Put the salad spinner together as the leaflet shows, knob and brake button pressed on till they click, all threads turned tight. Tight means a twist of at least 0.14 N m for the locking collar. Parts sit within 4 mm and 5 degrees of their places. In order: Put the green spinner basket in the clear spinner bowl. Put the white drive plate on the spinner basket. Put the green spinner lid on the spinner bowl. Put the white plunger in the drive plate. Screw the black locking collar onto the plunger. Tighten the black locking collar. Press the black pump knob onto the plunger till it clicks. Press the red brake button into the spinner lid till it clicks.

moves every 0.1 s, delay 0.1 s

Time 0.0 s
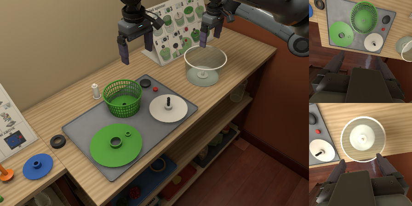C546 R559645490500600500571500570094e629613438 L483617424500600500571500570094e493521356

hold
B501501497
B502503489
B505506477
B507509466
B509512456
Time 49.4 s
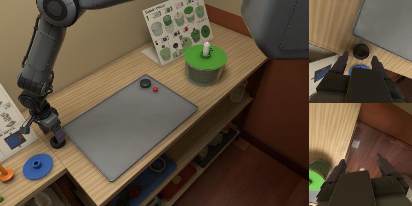C546 R655648512499600500597500477094e649613424 L398691398500600500585500447072e445557397

L500519501
L500512501
L499506500
L500502500
hold
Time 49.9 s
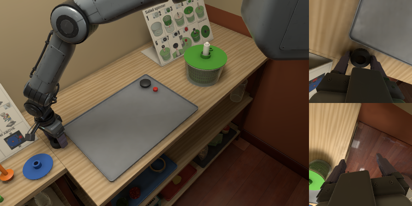C546 R655648512499600500597500477094e649613424 L398699398500600500585500447058e449570397

hold
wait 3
L500489501
L501476502500499500500
L509464508500498500500
L523459514500498500500
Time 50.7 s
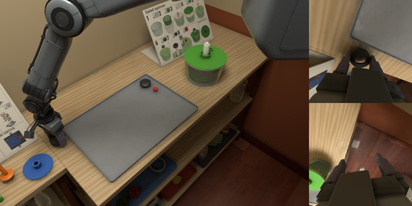C546 R655648512499600500597501477094e649613424 L398694398500600500585500447057e446562397

L536461521499498499500
L544466526499498499500
L548471530500498499500
Re500500499 L549474531500498499500e501478486
L549477532500497500500
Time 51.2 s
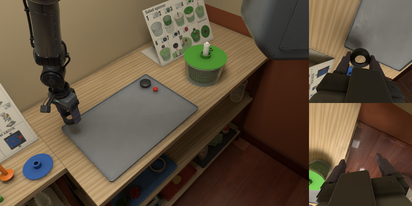C546 R655648512499600500597501477094e649613424 L418674410500600500587500451057e442537385

L550480533500497500500
L550482533500498499500
L551483532499498499500
L551484533500497500500
L552485533500497500500
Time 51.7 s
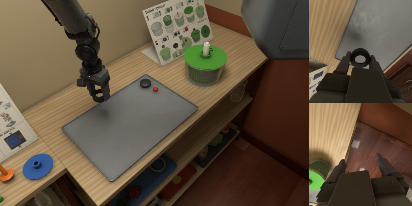C546 R655648512499600500597500477094e649613424 L446663427500600500589500455057e442532383

L552487533500497500500
L551488533
L551488533500498499500
L552489533500497499500
L552490533500497500500
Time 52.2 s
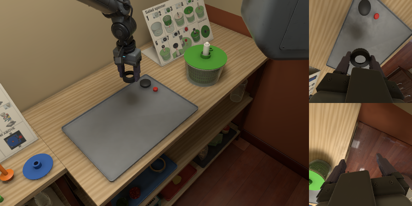C546 R655648512500600500597500477094e649613424 L475655446500600500592500460057e442541396

L553490533499497500500e513523550
L552490533500497500500e518519553
L551491534500498500500e522517553
L552493533500498500500e528517554
L554493533500497500500e533504558
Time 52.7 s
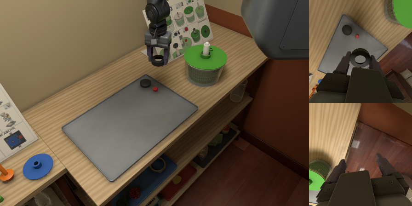C546 R655648512500600500597500477094e649613424 L504649464500600500594500465057e451553422

L554494533500497500500e538490560
L552494534500497500500e543486556
L552496533e546488549
L552498533500498500500e549491543
L551499533500497500500e551499536
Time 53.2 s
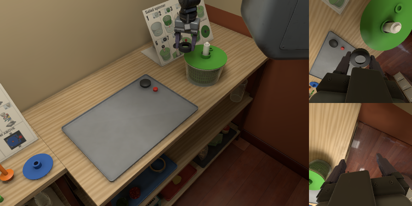C546 R655648512500600500597500477094e649613424 L534646482500600500595500469057e473550453

L550501531500497500500e548502528
L540503524
L527503516501499499500
L512502508
L503501502
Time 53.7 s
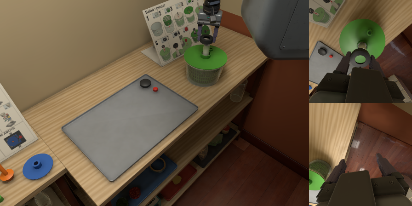C546 R656648512500600500597500477094e649613424 L557647497500600500596500473057e497551467

L500500500
L500500500
hold
hold
L499507500
L499514500
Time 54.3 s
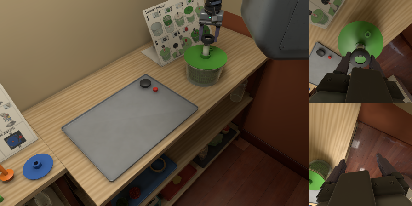C546 R655648512499600500597501477094e649613424 L558647497501600500596500474057e497551467

L500517500
L500516500
L500510500
L500505500
L500503500
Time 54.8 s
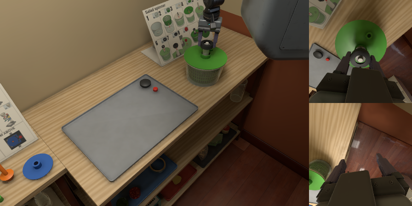C546 R655648512499600500597500477094e649613424 L558655497500600500596500474057e499555467

L500503500
L500502500
L500502500
hold
hold
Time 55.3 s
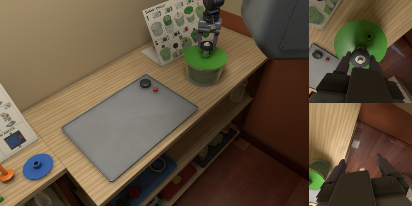C546 R655648512499600500597501477094e649613424 L558656497500600500596500474057e499556467

hold
L500506500
L501512500
L501515499
L500514500
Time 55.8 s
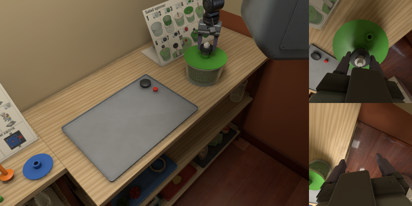C546 R655648512499600500597500477094e649613424 L558660497500600500596500474057e500558466

L500509500
L500504500
L500503500
L500503500
L501502500
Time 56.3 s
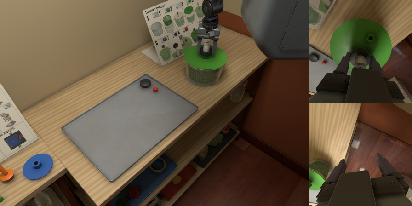C546 R655648512499600500597500477094e649613424 L558664497500600500596500474057e501560466

L500502500
hold
hold
hold
L500502500
L500505500500501501500
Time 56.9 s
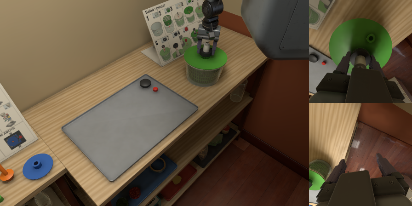C546 R655648512499600500597501477094e649613424 L558665497500600500596500474057e501561466

L501505500500508501500
L500503500500517500500e503493503
L499503500500531500500
L499503500500544500500
L500503499500550500500
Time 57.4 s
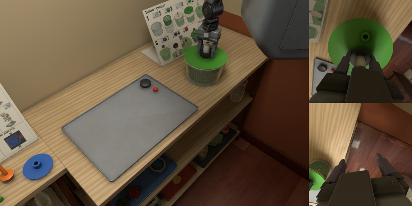C546 R655648512499600500597501477094e649613424 L559666497500600500581500441057e503559467

L500503499500551500500e508486506
L500503499500551500500
L500503499500551500500
L499503499500551500500
L499503499500551500500e504494502
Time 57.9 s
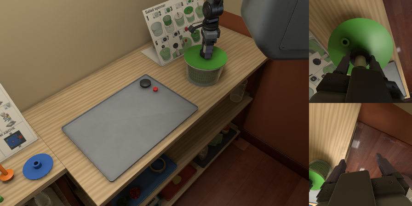C546 R655648512499600500597501477094e649613424 L559666497500600500497500400057e507552470

L499503499500551500500e503499501
L499503499500551500500e503499501
L499503499500551500500e501501500
L499503499500551500500e498504499
L499503499500551500500e500501500
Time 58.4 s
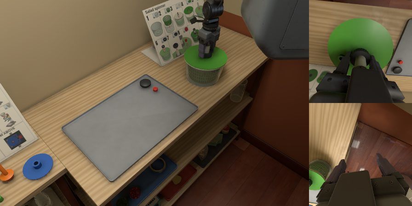C546 R655648512499600500597501477094e649613424 L559666497500600500416500446057e508549471

L499503499500551500500e501501500
L499503499500551500500e499503499
L499503499500551500500e500502500
L499503499500551500500e500502500
L499503499500551500500e501500500
